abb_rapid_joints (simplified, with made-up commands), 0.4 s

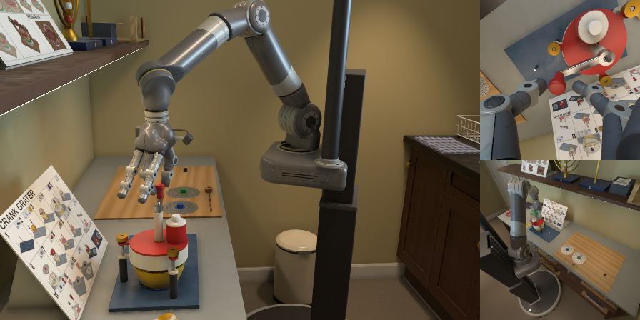R joints -44 28 18 93 -32 73 -37, 371 470 259, 1 -4 -100, 14 99 -4, 39, tips 0 -33 176, 30 120 161, 0 30 178, -30 122 160. Torso joints 790. Base. Camera -135 1535 672, 24 -93 -28, -96 -26 3
MoveAbsJ [-43.7,28.4,18.0,93.3,-31.7,72.7,-36.8], v10, fine, tool0;
g_MoveTo 39.4;
Set_thumb [0.0,-32.8,175.5];
Set_index [30.3,120.4,160.6];
Set_middle [0.0,30.0,177.9];
Set_ring [-30.3,121.5,159.9];
Set_torso [790.2];
Set_base [0.0,0.0,0.0];

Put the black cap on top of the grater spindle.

MoveAbsJ [-43.7,28.1,18.1,93.4,-31.7,72.9,-36.8], v10, fine, tool0;
g_MoveTo 39.6;
Set_thumb [0.0,-32.4,175.4];
Set_index [30.3,123.7,157.6];
Set_middle [0.0,30.6,177.8];
Set_ring [-30.3,125.3,156.1];
